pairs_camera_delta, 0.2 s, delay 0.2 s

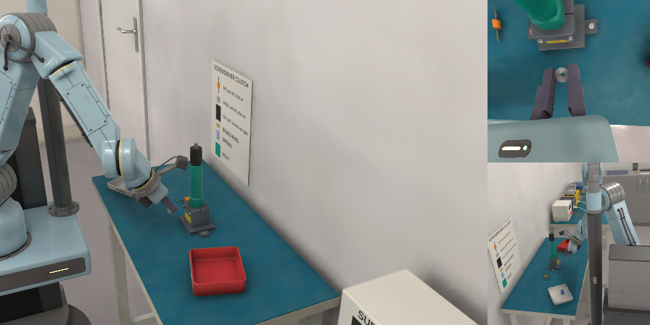R -173 105 1188, 47 60 65, 55 37 -75, 16. Base. Camera 669, 3 -91 -41

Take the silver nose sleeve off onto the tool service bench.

position x=-4 y=+50 z=+23 rotation rx=+0.0 ry=+0.2 rz=+0.1 grip=-16 | base forward=+0 left=+0 turn_left=+0.0
